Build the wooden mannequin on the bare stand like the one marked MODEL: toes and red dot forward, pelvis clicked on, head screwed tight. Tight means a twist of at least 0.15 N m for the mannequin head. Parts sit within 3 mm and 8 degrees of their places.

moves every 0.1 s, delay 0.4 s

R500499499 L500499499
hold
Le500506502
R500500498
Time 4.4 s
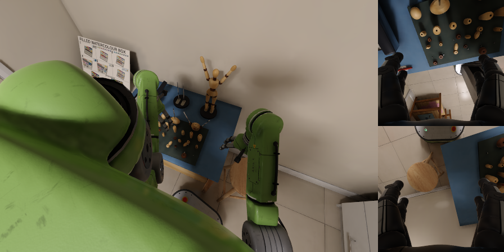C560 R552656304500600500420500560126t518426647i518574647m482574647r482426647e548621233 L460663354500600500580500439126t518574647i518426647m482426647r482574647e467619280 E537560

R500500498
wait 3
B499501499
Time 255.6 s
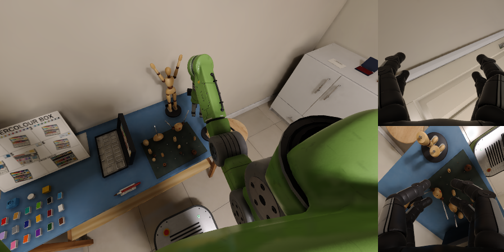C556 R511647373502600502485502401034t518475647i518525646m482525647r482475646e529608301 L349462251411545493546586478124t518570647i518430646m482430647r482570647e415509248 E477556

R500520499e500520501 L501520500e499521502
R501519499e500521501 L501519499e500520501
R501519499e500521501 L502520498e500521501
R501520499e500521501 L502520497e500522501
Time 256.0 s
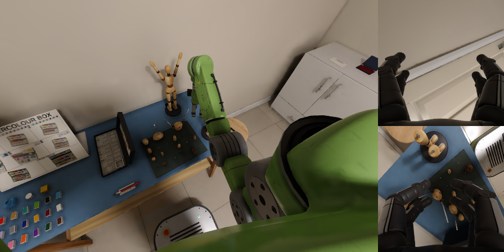C556 R511648373502600501485502401034t518475647i518525646m482525647r482475646e530607301 L349463251411545493546586478124t518570647i518430646m482430647r482570647e415509248 E477556

R501520499e500521502 L502520498e500522501
R501521499e500521501 L501521499e500522501
R501521500e500521501 L501521499e500522502
R501520500e500521502 L501520499e499521501
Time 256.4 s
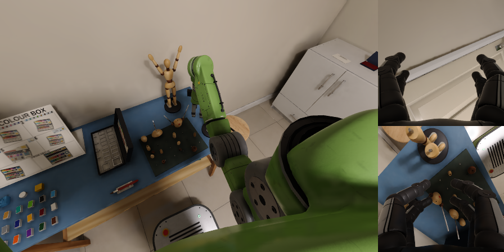C556 R511648373502600502485502401034t518475647i518525646m482525647r482475646e530607301 L349463251411545493546586478124t518570647i518430646m482430647r482570647e415509248 E477556

R501519499e500520502 L501519499e500520501
R501519499e500520501 L501519498e500520501
R500519499e500519501 L502519498e500520501
R500518499e500519501 L502519498e500520502
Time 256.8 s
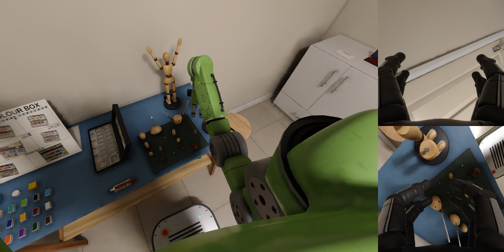C556 R511648373502600502485502401034t518475647i518525646m482525647r482475646e530607301 L349463251411545493546586478124t518570647i518430646m482430647r482570647e415509248 E477556

R501516499e500518501 L501516499e500518502
R501513499e499515502 L501512499e501513500
Re499508502 Le501507500
hold
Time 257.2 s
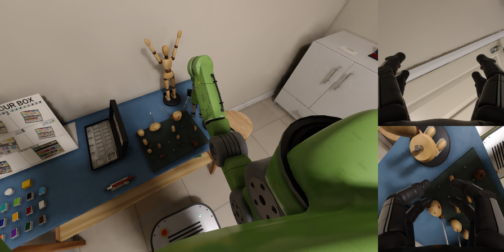C556 R511648373502600502485502401034t518475647i518525646m482525647r482475646e530607301 L349463251411545493546586478124t518570647i518430646m482430647r482570647e415509248 E477556

hold
hold
hold
R493491498500500503500t500497500i500503500m500503500r500497500
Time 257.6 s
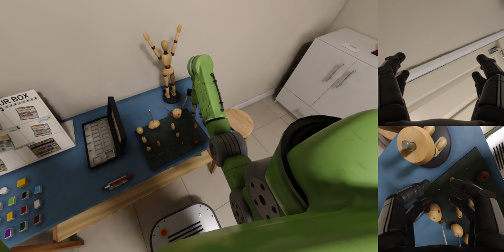C556 R511647373503600502485502401034t518475647i518525646m482525647r482475646e530608301 L349462251411545493546586478124t518570647i518430646m482430647r482570647e415509248 E477556

R484482496500501506500t500492500i500508500m500509500r500492500e498487500 Le501500501
R473471494501505510500t500487500i500514500m500514500r500486500
R464466492501510513500t500484500i500517500m500517500r500483500 L501500498
R454466492503519515500t500487500i500514500m500513500
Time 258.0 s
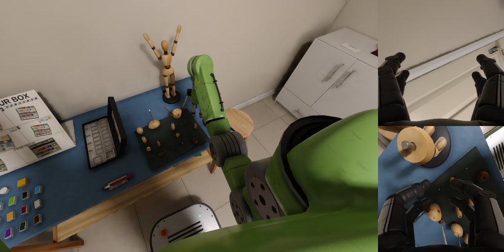C556 R511647373502600502485502401034t518475647i518525646m482525647r482475646e529608301 L349462251411545493546586478124t518570647i518430646m482430647r482570647e415509248 E477556

R447470492504526515500r500492500
R443478491506530515500t500497500e485515493
R440484492508531516500i500501500e484518486
R438491492512532516500m500501500
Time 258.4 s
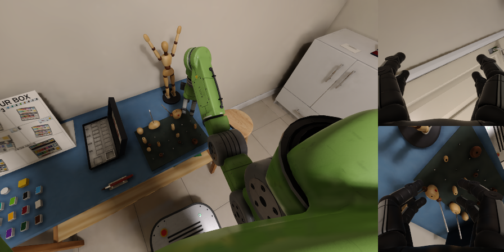C556 R498636371488599504475501403064t518460647i518539647m482539647r482461647e528605301 L349463251411545493546586478124t518570647i518430646m482430647r482570647e415510248 E477556

R439500494514531515500
R444514498515526513500
R453530502513520511500
R473542503509512507500
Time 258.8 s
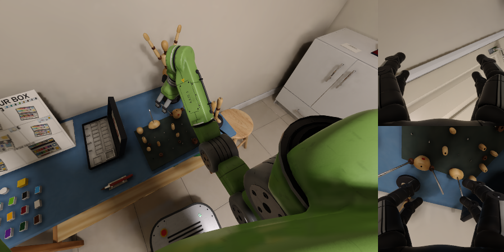C556 R474627368473594522437500423074t518455647i518545647m482544647r482456647e522608298 L349462251411546493546586478124t518570647i518430646m482430647r482570647e415509248 E477556

R491550502
R501552500
R503549500501499501500
R503538499
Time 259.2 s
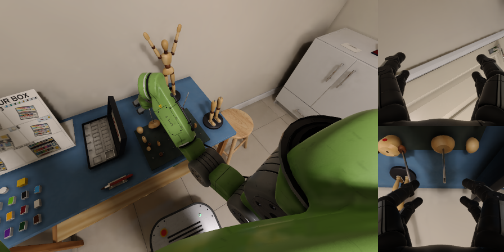C556 R452634369471583548414500448074t518455647i518545647m482545647r482455647e515621292 L349462251411546493546586478124t518570647i518430646m482430647r482570647e416508248 E477556

R502527500
R502514500
hold
hold
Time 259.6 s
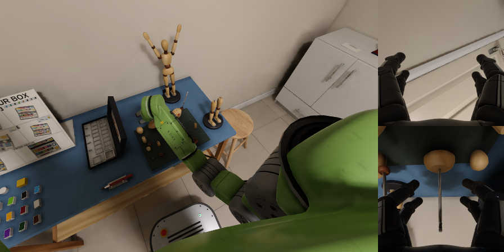C556 R450653369470581550413499450074t518455647i518545647m482545647r482455647e518630286 L349461251411545493546586478124t518570647i518430646m482430647r482570647e416508248 E477556

hold
R501506499
R501512499500501500500
R501514499
R501512499
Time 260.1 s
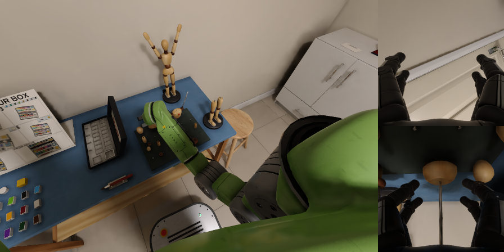C556 R451659369470581550414499450074t518455647i518545647m482545647r482455647e520632284 L349462251411546493546586478124t518570647i518430646m482430647r482570647e416508248 E477556

R501509499
R501506500t500502500i500497500m500497500r500503500
R501502500t500508500i500492500m500492500r500508500
Rt500512500i500488500m500488500r500512500
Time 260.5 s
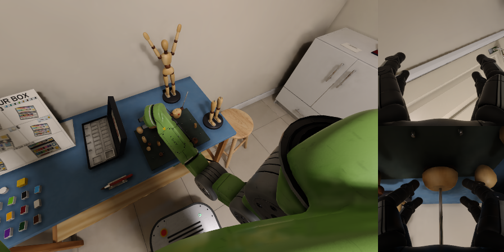C556 R451663369471581551413500450074t518455647i518545647m482545647r482455647e520633283 L349461251411546493546586478124t518570647i518430646m482430647r482570647e416508248 E477556

Rt500503500i500498500m500498500r500502500
Rt500507499i500489499m500489499r500511499
Rt500518496i500474494m500476494r500524494
Rt500528492i500460487m500462487r500538487
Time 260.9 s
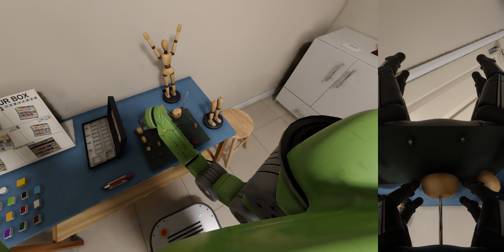C556 R451665369471581551413499450069t518457647i518542647m482542647r482458647e520634283 L349461251411546493546586478124t518570647i518430646m482430647r482570647e416508248 E477556

Rt500529492i500460486m500468488r500532488
Rt500530491i500460486m500482493r500518493
R501495499t500524495i500468492m500502503r500498503
R501489499t500518497i500475495m500509505r500491505
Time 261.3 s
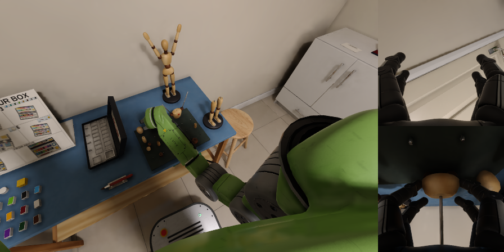C556 R451665369471581551413499450059t518462647i518537647m482529646r482471646e521634283 L349461251411546493546586478124t518570647i518430646m482430647r482570647e416508248 E477556

R498481497t500514498i500481497m500513505r500487505
R495473494t500511498i500484497m500514504r500486504
R492460491501500500500t500509499i500487498m500512503r500488503
R492448490502499500500t500508499i500489498m500509502r500491502
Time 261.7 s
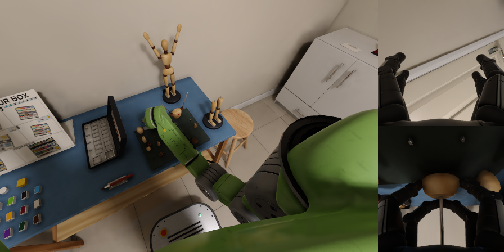C556 R451665369471581551413499450057t518463646i518536646m482506639r482494639e520634283 L349461251411546493546586478124t518570647i518430646m482430647r482570647e416508248 E477556

R500440494502499501500t500507499m500506501
R511438499502499501500t500511499i500484498m500499500r500501500
R524441507502499501500t500515498i500478496m500492498r500508498
R535446513502499501500t500519496i500472494m500485496r500514496
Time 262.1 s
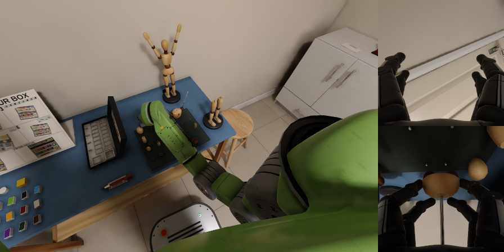C556 R449654367470581551413500450058t518463647i518537647m482520644r482480644e518631284 L349461251411546493546586478124t518570647i518430646m482430647r482570647e416508248 E477556

R545454517502499501500t500518496i500473494m500489497r500511497
R552462520t500515497i500478496m500498500r500502500
R556469521t500511498i500483497m500507502r500493502
R559475521500499500500t500509499i500486498m500511503r500489503
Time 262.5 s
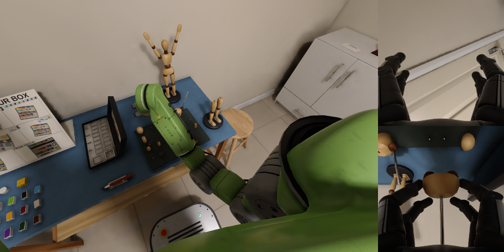C556 R452630367469578553414500449058t518463647i518538647m482523645r482477645e516625288 L349462251411546493546586478124t518570647i518430646m482430647r482570647e416509248 E477556

R561480521500499499500t500508499i500488498m500511502r500490502
R563485520499499499500t500507499i500490499m500508502r500492502
R564490517498500498500t500508499i500488499m500504501r500496501
R566494514497500498500t500511498i500483497m500497499r500503499
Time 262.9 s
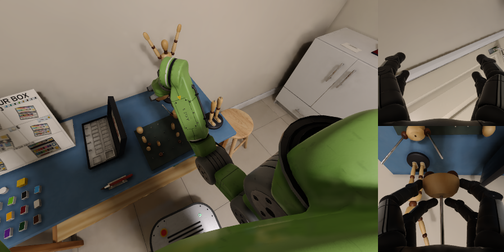C556 R471614374467577554415500448058t518464647i518537647m482515643r482485643e521619293 L349461251411545493546586478124t518570647i518430646m482430647r482570647e416508248 E477556

R566499509497500498500t500515497i500477495m500490497r500510497
R565505503497500499500t500517496i500475494m500488496r500512496
R558511495t500516497i500476495m500492498r500508498
R550514489499501499500t500513497i500480496m500500501r500500501
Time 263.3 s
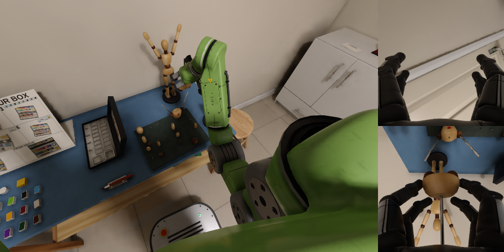C556 R496608382467578553416500446059t518463647i518538647m482526646r482474646e531615299 L349461251411545493546586478124t518570647i518430646m482430647r482570647e415508248 E477556

R533514487t500510498i500484497m500507502r500493502
R518512489t500508499i500487498m500509503r500491503
R506507494t500507499i500489498m500509502r500491502
R502502498m500507501r500493501
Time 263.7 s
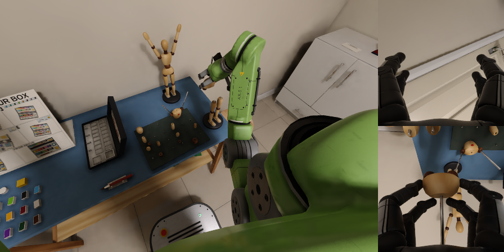C556 R522609384467580550416499446058t518464647i518537647m482516642r482485642e541614299 L349461251411545493546586478124t518570647i518430646m482430647r482570647e415508248 E477556

Rt500510499i500485498m500500499r500500499
Rt500514498i500480496m500493498r500507498
R501501498t500519496i500473494m500485496r500514496
R501508497500499500500t500520496i500471493m500486496r500514496
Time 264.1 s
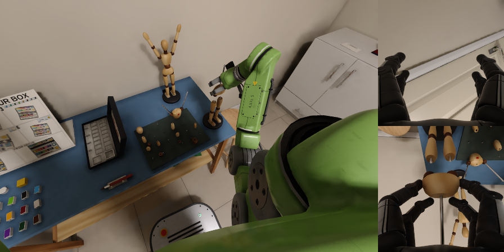C556 R532614380468581550416500447059t518463647i518537647m482523645r482477645e545618295 L349461251411545493546586478124t518570647i518430646m482430647r482570647e415508248 E477556

R502515496500498500500t500517496i500475494m500494498r500506498
R501515497499498500500t500513498i500480496m500504502r500496502
R500511499t500510498i500484497m500510503r500490503
R500507500500499500500t500508499i500486498m500511504r500489504
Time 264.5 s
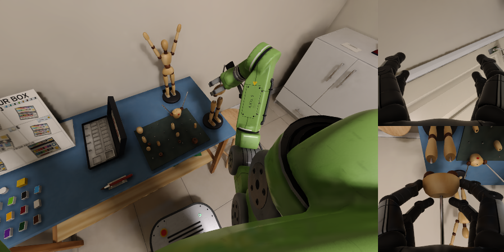C556 R532615380468581550415500447058t518464647i518537647m482520644r482481644e545618294 L349461251411545493546586478124t518570647i518430646m482430647r482570647e415508248 E477556

R499506501t500507499i500488498m500510502r500490502
R500505500t500507499i500490498m500507501
R500505499t500509499i500487498m500502500r500499500
Rt500513498i500482497m500495499r500505499
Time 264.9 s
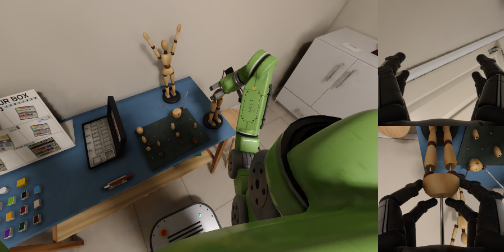C556 R532620380467581548417499445058t518464647i518537647m482517643r482483643e545620292 L349461251411545493546586478124t518570647i518430646m482430647r482570647e415508248 E477556

Rt500518496i500475494m500487496r500513496
Rt500520495i500471493m500484495r500515495
Rt500518496i500474494m500491497r500509497
R501500499t500513498i500481497m500503502r500497502
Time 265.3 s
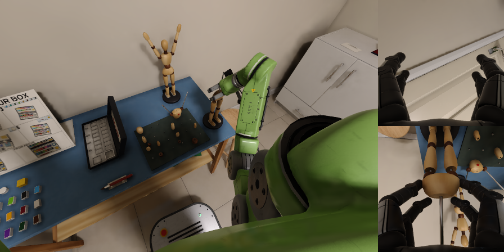C556 R532622380467581548417500444059t518463647i518537646m482526645r482474645e545622292 L349461251411545493546586478124t518570647i518430646m482430647r482570647e415509248 E477556

R501502499t500510499i500484498m500511504r500490504
R501503499t500508499i500487499m500512504r500488504
R500502499t500507499i500489499m500510502r500490502
Rt501506499i500490499m500507501r500493501
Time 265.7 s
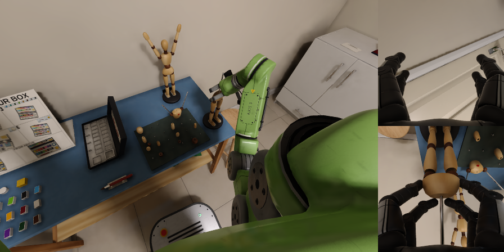C556 R532623380467581548417500444057t518464647i518537646m482512641r482488641e544622291 L349461251411545493546586478124t518570647i518430646m482430647r482570647e415509248 E477556

Rt501508499i500488498m500502500r500498500
Rt500512498i500482497m500495499r500505499
Rt500518496i500475494m500487496r500513496
R501501499t500521495i500470492m500483494r500517494
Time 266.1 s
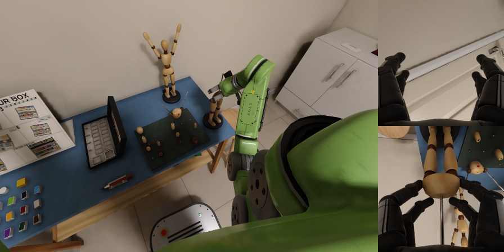C556 R532624380467581548417500444059t518463647i518538647m482524646r482477645e544622291 L349461251411545493546586478124t518570647i518430646m482430647r482570647e415509248 E477556

R501502499t500520496i500473494m500489497r500511497
R501503499t500516498i500478496m500500501r500500501
R501504499t500512498i499482497m500509503r500491503
Rt501510498i499486498m500512503r500488503
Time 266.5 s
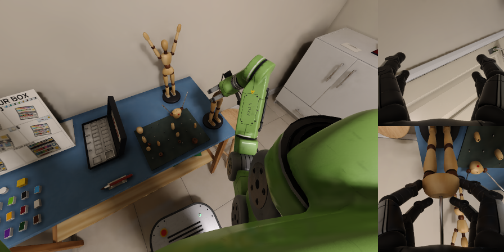C556 R532624380467581548417500444058t518463647i518537647m482522645r482479645e544622291 L349461251411545493546586478124t518570647i518430646m482430647r482570647e415509248 E477556

Rt501508499i499488499m500511503r500489503
R501504500t501508499i499490499m500509502r500491502
R501503500t500510499i499487499m500503501r500497501
Rt500514498i499481497m500495499r500505499
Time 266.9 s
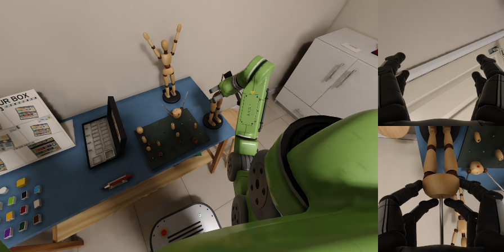C556 R532624380467581548417500444058t518463647i518537646m482515643r482486643e545623291 L349461251411545493546586478124t518570647i518430646m482430647r482570647e415509248 E477556

R500500500t500519496i499474494m500486496r500513496
Rt500520496i499471493m500485495r500515495
Rt501518496i499474494m500492497r500508497
R501500499t501514498i499479496m500503501r500497501
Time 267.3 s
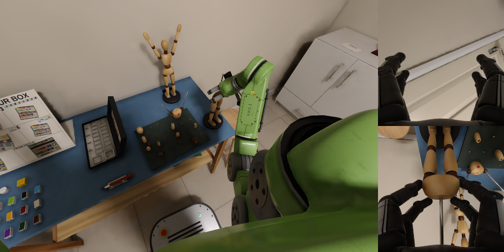C556 R532625380467581548417500444059t518463647i518538647m482526646r482475645e544623291 L349462251411546493546586478124t518570647i518430646m482430647r482570647e415509248 E477556

Rt500511498i499483497m500510503r500490503
Rt500508499i499489499m500508503r500492503
Rt500503500i500496500m500499500r500502500
Rt501500500i500501500m500493497r500507497
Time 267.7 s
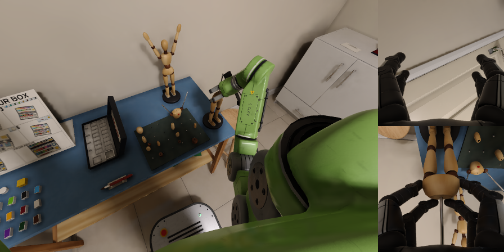C556 R532625380467581548417500444058t518463647i518537647m482512641r482488641e544623291 L349461251411545493546586478124t518570647i518430646m482430647r482570647e415509248 E477556

Rt500499500i500501500m500494497r500506497
Rt500498500i500501500m500498499r500502499
Rt500498500i500502500m500502500r500498500
Rt500495500i500505500m500508502r500491502
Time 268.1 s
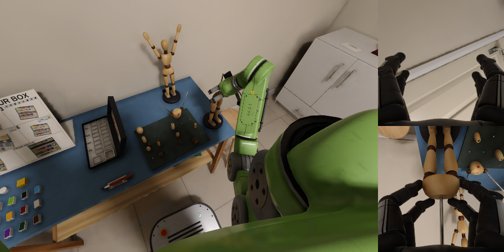C556 R532625380467581548417500444059t518463647i518538647m482520644r482481644e544623291 L349461251411545493546586478124t518570647i518430646m482430647r482570647e415509248 E477556

Rt500491500i500510500m500522504r500477504
Rt500493500i500508500m500525504r500475504
Rt500498500i500503500m500521503r500479503
Rt500502500i500498500m500512501r500488501
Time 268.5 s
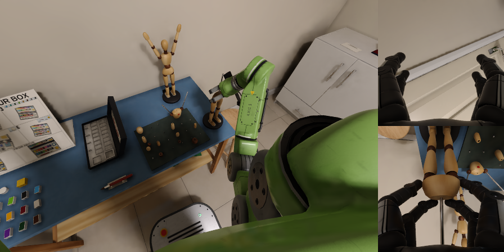C556 R532625380467581548417499444064t518460647i518540647m482514642r482486642e544623291 L349461251411545493546586478124t518570647i518430646m482430647r482570647e415508248 E477556

Ri500496499m500506500
R500498499t500502500i500497500
R500489499i500498500
R500478499r500499500
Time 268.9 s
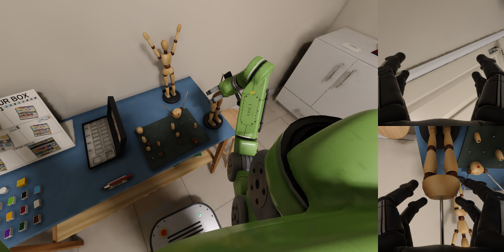C556 R532625380467581548417500444079t518453647i518548647m482538646r482462646e544623291 L349461251411545493546586478124t518570647i518430646m482430647r482570647e415508248 E477556

R501468499
R501463499
R501468499
R500477499
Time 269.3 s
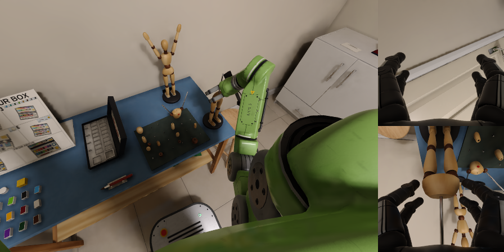C556 R532623380467581548417500444073t518455647i518545647m482543646r482457646e544622291 L349461251411545493546586478124t518570647i518430646m482430647r482570647e415508248 E477556

R500488499500500501500
hold
hold
hold
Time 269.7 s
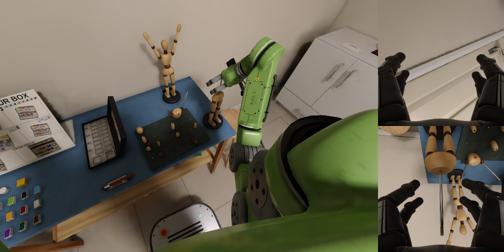C556 R532610380467581549417500444073t518456647i518544647m482544646r482457646e545614296 L349461251411545493546586478124t518570647i518430646m482430647r482570647e415509248 E477556

R501499499e499497499 L501498498e497500503
R501495499e499493499 L501494498e497496503
R501489499e500488499 L500489499e498490502
R500483499e500483500 L501483499e500484501
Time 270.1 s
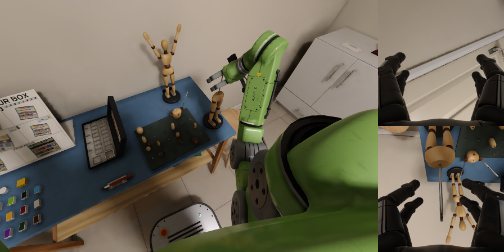C556 R532607380467581548417499444073t518456647i518544647m482544646r482457646e545613297 L349461251411545493546586478124t518570647i518430646m482430647r482570647e415508248 E477556

R501477499e500479501 L501478498e500479501
R501473499e500475502 L501473498e501474500
R501471499e500473502 L501471498e501471500
R500473499e500475501 L501473499e500474501
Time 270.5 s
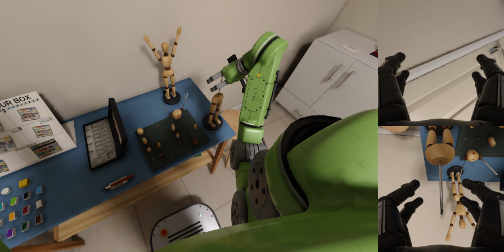C556 R532608380466581548417499444073t518456647i518544647m482544646r482457646e545614297 L349462251411545493546586478124t518570647i518430646m482430647r482570647e415510248 E477556

R500474499e500476501 L501475499e500476501
R500476499e500477501 L501476499e500478501
R501476499e500477501 L501476498e499478501
R501477499e500477500 L501477498e499478501
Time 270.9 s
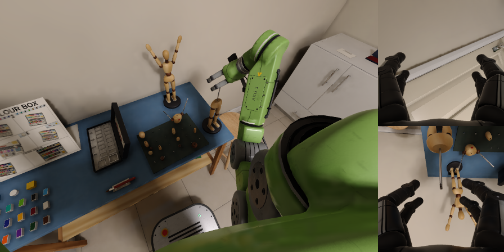C556 R532606380466581548417499444073t518456647i518544647m482544646r482457646e545613297 L349461251411546493546586478124t518570647i518430646m482430647r482570647e415509248 E477556

R501477499e500477500 L500477498e499478501
R500476499e499477500 L500477498e500478501
R500477499e500478501 L501477498e500479501
R500478499e500478501 L501478499e500479502
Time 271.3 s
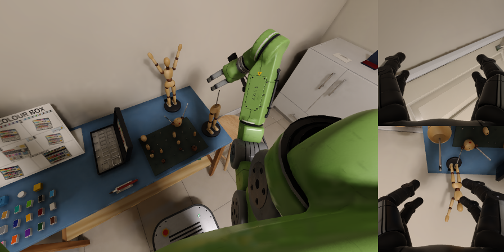C556 R532606380467581548417499444073t518456647i518544647m482544646r482456646e546613297 L349460251411545493546586478124t518570647i518430646m482430647r482570647e415509248 E477556

R501477499e500478501 L501477499e500478502
R501477499e500477500 L501477499e500478501
R501477499e500477500 L501477498e500478501
R501477499e500478500 L501477498e499479501
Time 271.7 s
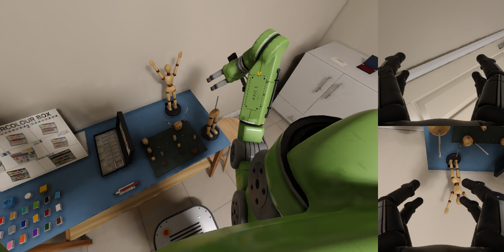C556 R532606380467581548417499444073t518456647i518544647m482544646r482457646e546613297 L349460251411545493546586478124t518570647i518430646m482430647r482570647e415509248 E477556

R501478499e500479501 L501478498e499480502
R500482499e499482500 L501482498e499483502
R500487499e499485498 L501488499e498488503
R500493499e499491498 L501493499e498494502
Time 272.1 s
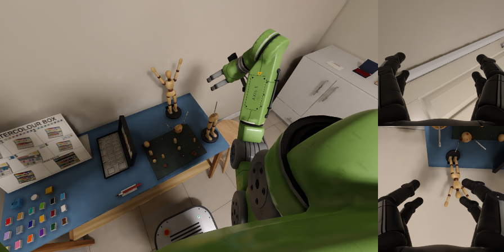C556 R532606380466581548417499444073t518456647i518544647m482544646r482457646e546613297 L349460251411545493546586478124t518570647i518430646m482430647r482570647e415509248 E477556

Re500498500 Le500498501
Re499501501 Le500499501
R501499499
L501499498
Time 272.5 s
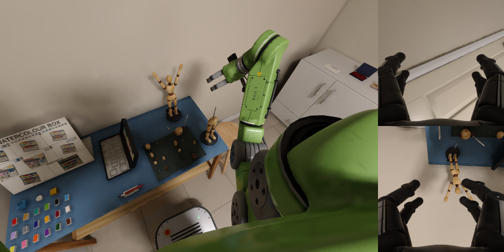C556 R532607380467581548417499444073t518456647i518544647m482544646r482456646e545612297 L349461251411545493546586478124t518570647i518430646m482430647r482570647e415509248 E477556

Ri500499500m500499500r500501500
R499506495498498498500t500506500i500493500m500493500r500507500
R497516490495495496500t500512500i500488500m500488500r500512500
R493530484492490494500t500512500i500488500m500488500r500512500
R489541479489486491500m500493500r500507500
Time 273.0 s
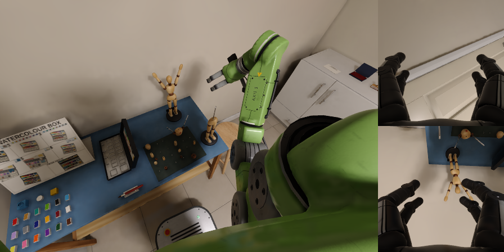C556 R532607380467581548417499444073t518456647i518544647m482544646r482456646e545612297 L349461251411545493546586478124t518570647i518430646m482430647r482570647e415508248 E477556

R486549476487484488500t500509498i500487498m500487498r500513498
R485553475487483487500t500503500i500497500m500498500r500503500
R484556475487483486500t500507498i500491498m500492498r500509498
R484557476488482485500t500500501i500502501m500502501r500498501
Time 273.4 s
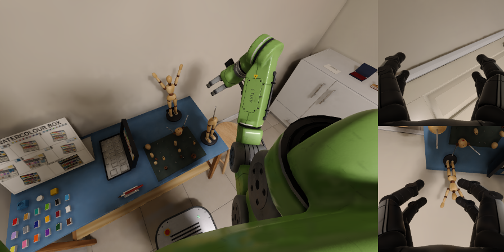C556 R530614376467585541421499438053t518466647i518535647m482534646r482466647e544612294 L349461251411545493546586478124t518570647i518430646m482430647r482570647e414508248 E477556

R484558477489482484500
R485558478490482483500t500498501
R486558479492483482500
R486559479493483482500
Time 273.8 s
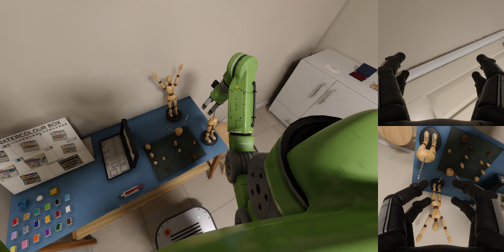C556 R524636366477596518438499422039t518472646i518527646m482527646r482474646e540613288 L349461251411545493546586478124t518570647i518430646m482430647r482570647e415508249 E477556

R486560479494482482500
R487559480495482482500
R488560481497483483500
R489560481499485485500
